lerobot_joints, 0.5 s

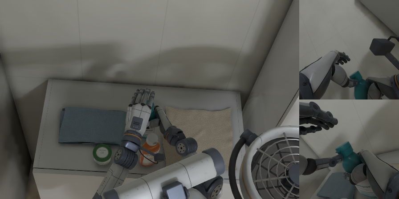R joints -16 3 30 127 47 -40 37, 441 -282 141, 77 54 -33, 62 -77 18, 14, tips 16 27 123, 22 56 124, 4 56 125, -13 60 121, -27 61 109. L joints 38 -8 -61 97 -6 -27 34, 404 -292 253, 46 -74 -49, -26 42 -87, 70, tips 15 -5 125, 21 -89 126, 4 -90 125, -12 -90 122, -28 -91 108. Torso joints 548. Camera -162 386 1625, 35 -42 -83, -69 -72 8
{"right_j1.pos": -16.0, "right_j2.pos": 3.0, "right_j3.pos": 30.5, "right_j4.pos": 127.3, "right_j5.pos": 47.3, "right_j6.pos": -40.2, "right_j7.pos": 37.1, "right_grip.pos": 15, "right_thumb_x.pos": 16.0, "right_thumb_y.pos": 26.6, "right_thumb_z.pos": 123.4, "right_index_x.pos": 21.5, "right_index_y.pos": 56.0, "right_index_z.pos": 123.8, "right_middle_x.pos": 4.0, "right_middle_y.pos": 55.8, "right_middle_z.pos": 124.7, "right_ring_x.pos": -12.7, "right_ring_y.pos": 59.5, "right_ring_z.pos": 121.1, "right_little_x.pos": -26.9, "right_little_y.pos": 60.9, "right_little_z.pos": 109.3, "left_j1.pos": 37.6, "left_j2.pos": -8.5, "left_j3.pos": -61.2, "left_j4.pos": 97.2, "left_j5.pos": -5.6, "left_j6.pos": -26.9, "left_j7.pos": 33.5, "left_grip.pos": 73, "left_thumb_x.pos": 15.2, "left_thumb_y.pos": -4.7, "left_thumb_z.pos": 124.9, "left_index_x.pos": 21.0, "left_index_y.pos": -89.0, "left_index_z.pos": 125.7, "left_middle_x.pos": 4.2, "left_middle_y.pos": -89.6, "left_middle_z.pos": 125.3, "left_ring_x.pos": -12.3, "left_ring_y.pos": -90.0, "left_ring_z.pos": 121.5, "left_little_x.pos": -28.0, "left_little_y.pos": -91.4, "left_little_z.pos": 108.5, "t1.pos": 548.1}

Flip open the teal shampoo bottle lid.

{"right_j1.pos": -16.0, "right_j2.pos": 3.0, "right_j3.pos": 30.5, "right_j4.pos": 127.5, "right_j5.pos": 47.2, "right_j6.pos": -40.4, "right_j7.pos": 37.2, "right_grip.pos": 0, "right_thumb_x.pos": 16.9, "right_thumb_y.pos": 59.6, "right_thumb_z.pos": 110.9, "right_index_x.pos": 20.3, "right_index_y.pos": 42.2, "right_index_z.pos": 118.4, "right_middle_x.pos": 4.6, "right_middle_y.pos": 48.6, "right_middle_z.pos": 121.0, "right_ring_x.pos": -12.2, "right_ring_y.pos": 55.4, "right_ring_z.pos": 119.7, "right_little_x.pos": -24.8, "right_little_y.pos": 57.6, "right_little_z.pos": 108.4, "left_j1.pos": 38.4, "left_j2.pos": -8.6, "left_j3.pos": -61.7, "left_j4.pos": 96.3, "left_j5.pos": -6.6, "left_j6.pos": -26.5, "left_j7.pos": 35.3, "left_grip.pos": 73, "left_thumb_x.pos": 15.3, "left_thumb_y.pos": -4.4, "left_thumb_z.pos": 124.9, "left_index_x.pos": 20.9, "left_index_y.pos": -89.2, "left_index_z.pos": 125.7, "left_middle_x.pos": 4.1, "left_middle_y.pos": -89.0, "left_middle_z.pos": 125.5, "left_ring_x.pos": -12.4, "left_ring_y.pos": -89.8, "left_ring_z.pos": 121.5, "left_little_x.pos": -28.0, "left_little_y.pos": -91.1, "left_little_z.pos": 108.6, "t1.pos": 548.9}
